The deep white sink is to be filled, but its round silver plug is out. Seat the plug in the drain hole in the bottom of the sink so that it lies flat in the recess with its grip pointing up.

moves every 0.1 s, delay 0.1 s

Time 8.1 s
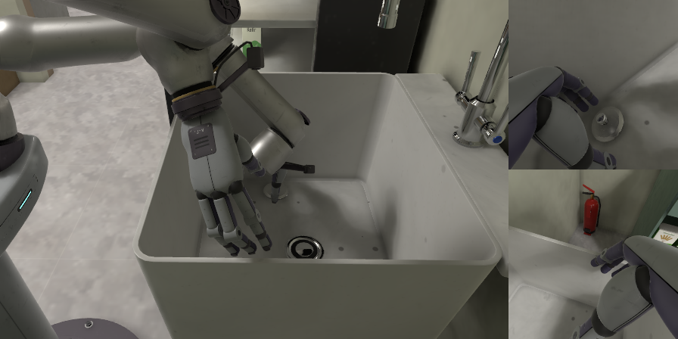C539 R504599349543589517497520402105t516488636i528615637m506616638r482616634 L517671440501599512492512401075t516495637i527403639m506403638r484402634

L500511500
L501506495
L502502490
L502500484
L503499481
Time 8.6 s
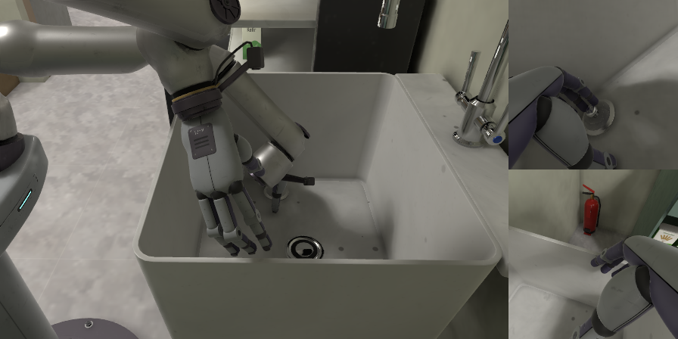C539 R504599349543589517497520402105t516488636i528615637m506616638r482616634 L517676437501599512492512401076t516495637i527403639m505403638r484402634

L504500479
L503500481
L503500483
L503499487
L501495495
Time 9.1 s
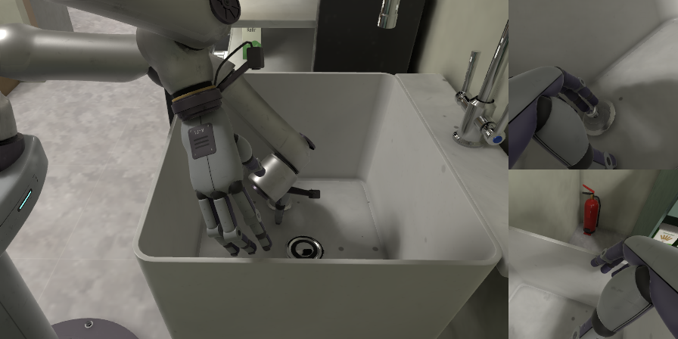C539 R504599349543589517497520402105t516488636i528615637m506616638r482616634 L519676427501599512492512401076t516495637i527403639m505403638r484402634

L500489501t500498500m500503500r500503500
L500485502500502500500t500492500i499506500m500508500r501509500
L500484501500505500500t500489500i499509500m500512500r501512500
L500486501500508501500t500489500i499509500m500512500r501512500
L500488502499511501500t500490500i499510500m500512500r501512500
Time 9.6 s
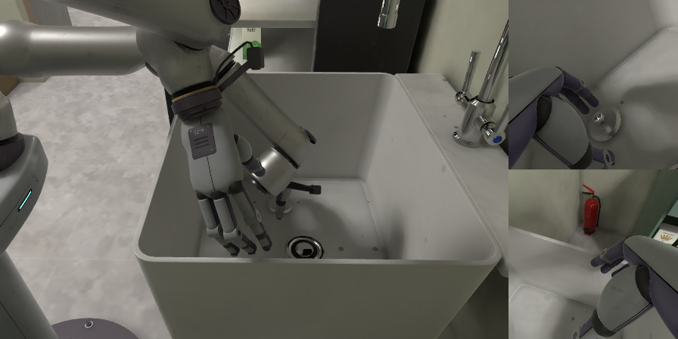C539 R504599349543589517497520402105t516488636i528615637m505616638r482616634 L519668426502599512485512402056t516485637i526411639m505414638r485414634

L500490502499512500500t500491500i499512500m500505500r500505500
L499492502500512500500t500491500i499506499m500505500r500505500
L499493501500512501500t500497500i499506499m500503500r500503500
L500493502499512501500i500502500m500501500
L500494502499512500500t500497499i500505500m500501500
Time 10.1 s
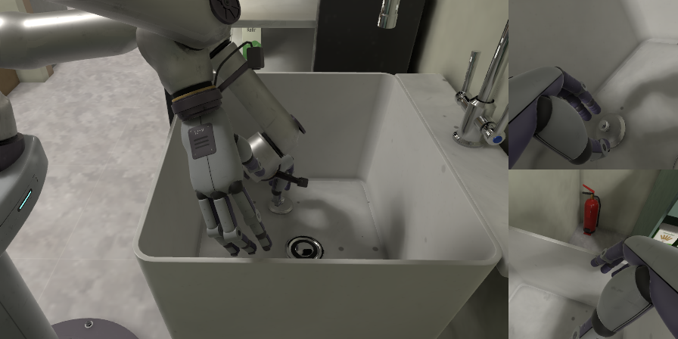C539 R504599349543589517497520402105t516488636i528615637m505616638r482616634 L519664427503599510465511407036t516475637i525422638m506423638r486423634

L500495502499512500500t500498500i500501500m500501500
L500496502499512501500t500495499i500503499m500502499
L500496503500512501500t500499500i500499500m500501500
L499496503500513500500t500501500
L500495502499513500500
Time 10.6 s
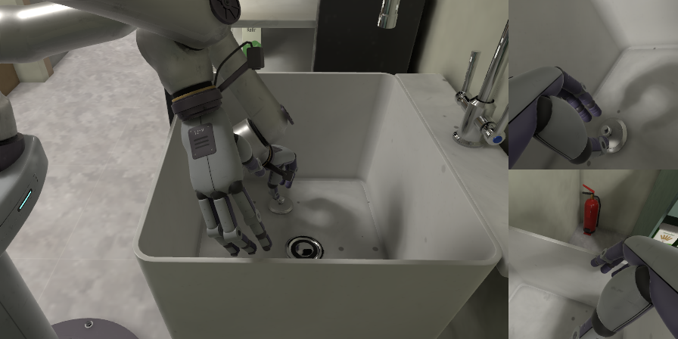C539 R504599349543589517497520402105t516488636i528615637m506616638r482616634 L519662428504600508444509418031t516472636i525425638m506424637r486423634

L500496502499512500500
L500497503499512500500
L499497504499512501500
L500497505499512501500
L500498506499511500500
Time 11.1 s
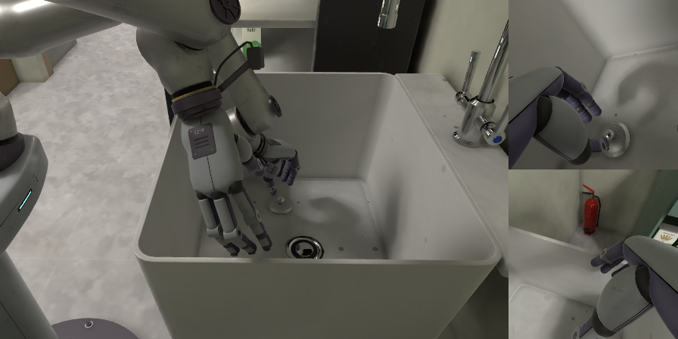C539 R504599349543589517497520402105t516488636i528615637m505616638r482616634 L519660430505600505426507433033t516473637i525424638m505424638r486423634

L500498508500509500500
L500499505500505500500
hold
hold
L501509501
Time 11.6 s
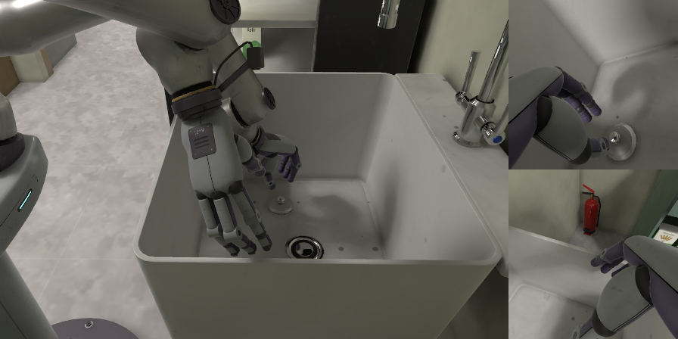C539 R504599349543589517497520402105t516488636i528615637m505616638r482616634 L519659432506600504419507442033t516473637i525424638m505424638r486423634

L502520502
L502527502
L501528501
L500524501
L500518500t500498500i500503500m500503500r500503500
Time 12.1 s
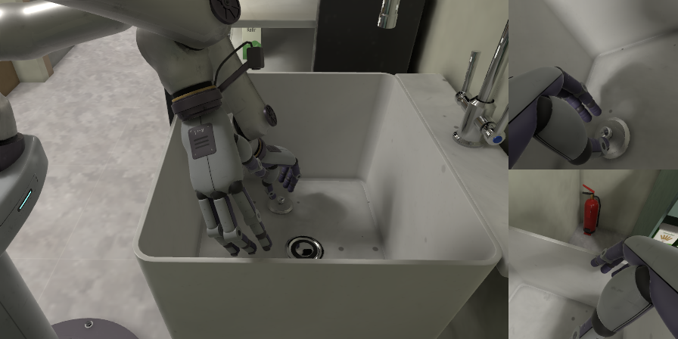C539 R504599349543589517497520402105t516488636i528615637m506616638r482616634 L520671433505600504419507442033t516473637i525424638m505424638r486423634

L501509500t500492500i499508500m500508500r501508500
L500504500t500489500i499512500m500512500r501512500
L500502500t500489500i499508500m500507500r501510500
Lt500497500i499506500m500505500r500505500
Lt500498499i500502499m500501499r500504500
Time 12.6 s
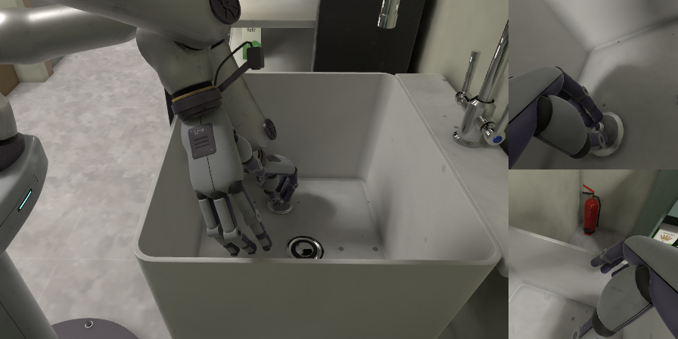C539 R504599349543589517497520402105t516488636i528615637m505616638r482616634 L520675433506600504419507442015t516465637i524434638m506433638r487435634

Lt501492497i500505498m500503498
Lt502486495i499508497m500504498
Lt501486495
L500499500t501488496m500505498r500502500
L501492498500501500500t501491498i499507498m500504499
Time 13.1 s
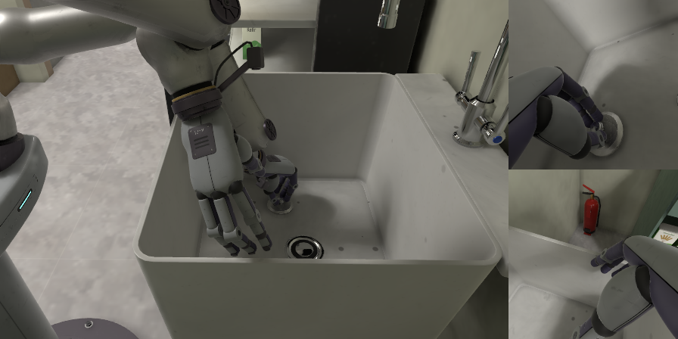C539 R504599349543589517497520402105t516488636i528615637m506616638r482616634 L520674433506600504419507442013t516463636i524434638m506434638r487439634

L502485495
L504480487500503500500
L507479478500506500500m500504498
L510481468500508500500
L512486462500509500500
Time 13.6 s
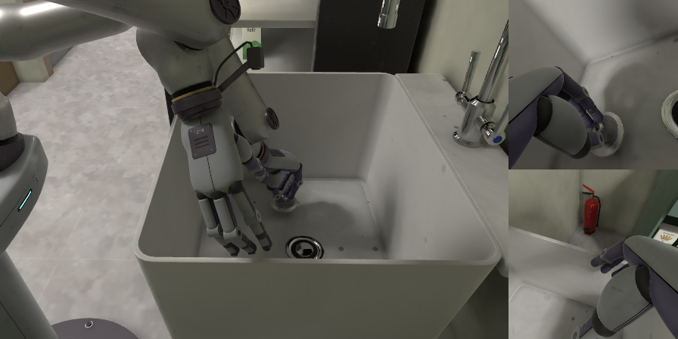C539 R504599349543589517497520402105t516488636i528615637m506616638r482616634 L524664421506600504414507450013t516464637i524435638m505434638r487440634

L514491458500510500500
L514496458500510500500
L513500461500508500500
L512503464499506500500t501489497
L509505472499504500500
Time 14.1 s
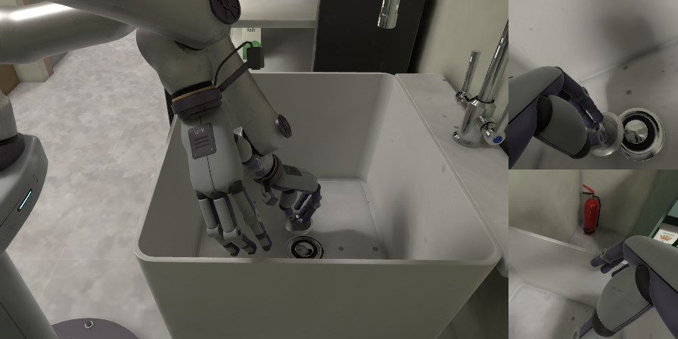C539 R504599349543589517497520402105t516488636i528615637m505616638r482616634 L530663401506600503407507463013t516464637i524435638m506434638r487440634

L506506481
L504503490
hold
L500500500
hold
L500501500
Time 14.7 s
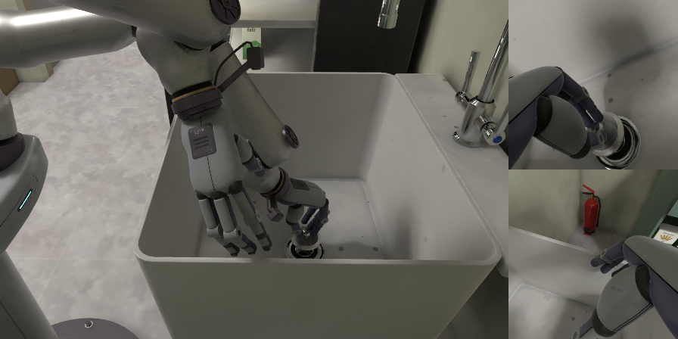C539 R504599349543589517497520402105t516488636i528615637m506616638r482616634 L532665396506600502407507464013t516464636i524435638m505434638r487440634

L500508500
L500515500
L500518500
L500516500
L500513500
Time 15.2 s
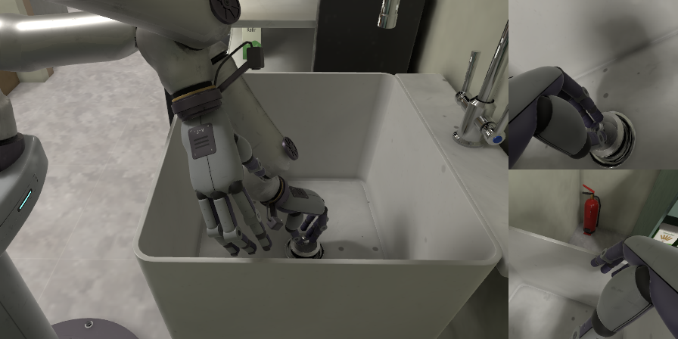C539 R504599349543589517497520402105t516488636i528615637m505616638r482616634 L532672396506600502407507464013t516464636i524435638m505434638r487440634

L500509500
L500505500
hold
hold
L500501500t501492498i500505498m500503499
Lt500497499i500502499m500501499
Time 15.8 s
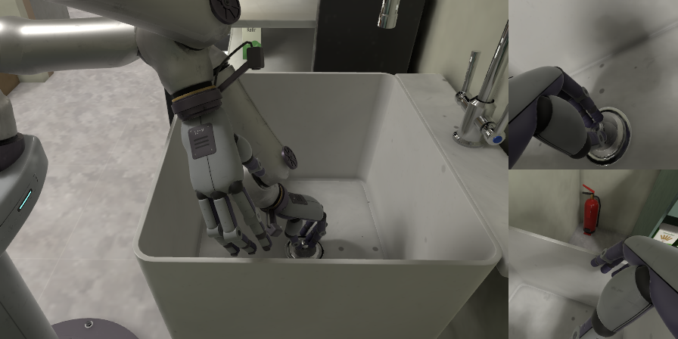C539 R504599349543589517497520402105t516488636i528615637m505616638r482616634 L532675396506600502407507464013t516464637i524435638m505434638r487440634

L500500500t500501500i500499500m500499500r500499500
L500499500t500501500i500499500m500499500r500498500
L500498500t500502500i500498500m500498500r500497500
L500496500t500502500i500498500m500497500r500497500
L500493500t500505500i501493500m500494500r499493500
